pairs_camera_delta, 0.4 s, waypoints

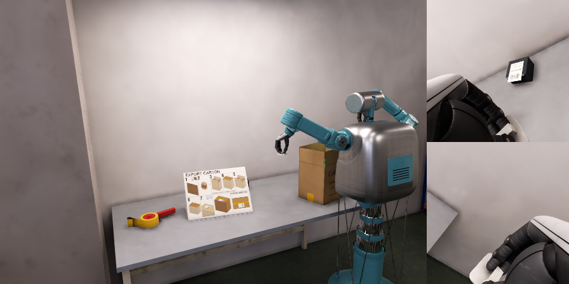R 1089 -144 2101, 5 99 16, -19 -15 97, 16, tips 14 31 124, 20 59 125, 3 66 125. L 451 62 1869, 8 98 18, 73 7 -68, 7, tips 16 -35 124, 21 -58 125, 4 -57 125. Base. Camera 1607, -5 -98 -21

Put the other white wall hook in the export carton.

R: position x=-61 y=+18 z=-22 rotation rx=-1.8 ry=+14.0 rz=+3.6 grip=-15 thumb thumb_x=-1 thumb_y=+8 thumb_z=-2 index index_x=+0 index_y=+0 index_z=+0 middle middle_x=+1 middle_y=-8 middle_z=-3 | L: position x=+0 y=+0 z=+0 grip=-7 thumb thumb_x=+0 thumb_y=-10 thumb_z=-3 index index_x=-1 index_y=+6 index_z=-2 middle middle_x=-1 middle_y=+4 middle_z=-1 | base forward=+0 left=+0 turn_left=+0.0
